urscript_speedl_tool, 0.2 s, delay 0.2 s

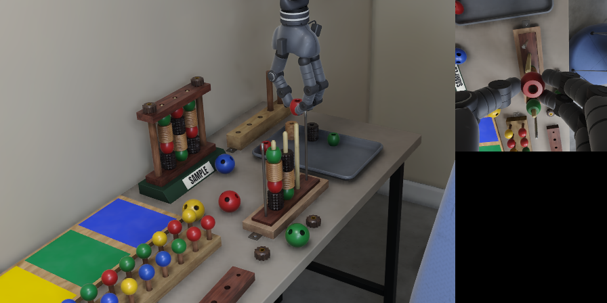R 111 587 1353, 0 100 0, 70 0 -72, 23, tips 0 -24 176, 15 23 178, -15 21 178. Base. Camera 840, -3 46 89, 100 7 0

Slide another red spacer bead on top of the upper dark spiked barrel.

speedl(in_tool([-0.061, -0.005, 0.026, -0.02, -0.03, -0.21]), a=5)
rq_move(241)
set_thumb([0.000, 0.000, 0.000])
set_index([0.000, 0.000, 0.000])
set_middle([0.000, 0.000, 0.000])
set_base([0.000, 0.000, 0.00])
